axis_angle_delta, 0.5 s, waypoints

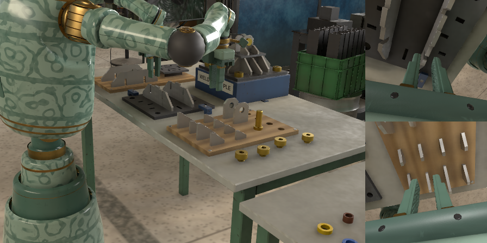R 448 -344 981, -1 -1 -100, 0 -100 1, 24. L 427 17 938, 0 0 -100, -99 -16 0, 20. Base. Camera -385 -1453 1376, 51 79 -35, 85 -53 2

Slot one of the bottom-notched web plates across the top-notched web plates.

right position: 0.0 0.0 0.0; rotation: -0.98 -0.17 0.09 0.1
left position: 1.4 10.6 2.9; rotation: 0.01 0.01 1.00 37.5; gripper: 2.3
base: 0.0 0.0 0.0
